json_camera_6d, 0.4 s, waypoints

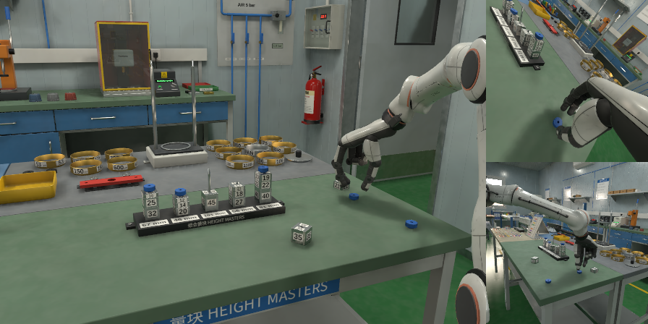R 319 57 1156, -2 96 28, -79 -18 59, 38, tips 21 37 177, 34 96 178, 9 96 178, -14 57 94, -30 55 85. Base. Camera 1219, 1 -96 -29
{"arm": {"position": [0.319, 0.057, 1.156], "rotation": [-0.617, 0.209, -0.759, -0.787, -0.184, 0.589], "gripper": 0.038, "thumb": [0.021, 0.037, 0.177], "index": [0.034, 0.096, 0.178], "middle": [0.009, 0.096, 0.178], "ring": [-0.014, 0.057, 0.094], "little": [-0.030, 0.055, 0.085]}, "base": [0.000, 0.000, 0.000]}

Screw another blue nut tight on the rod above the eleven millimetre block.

{"arm": {"position": [0.320, 0.088, 1.162], "rotation": [-0.617, 0.215, -0.757, -0.787, -0.181, 0.590], "gripper": 0.037, "thumb": [0.021, 0.037, 0.177], "index": [0.034, 0.096, 0.178], "middle": [0.009, 0.096, 0.178], "ring": [-0.014, 0.057, 0.094], "little": [-0.030, 0.055, 0.085]}, "base": [0.000, 0.000, 0.000]}
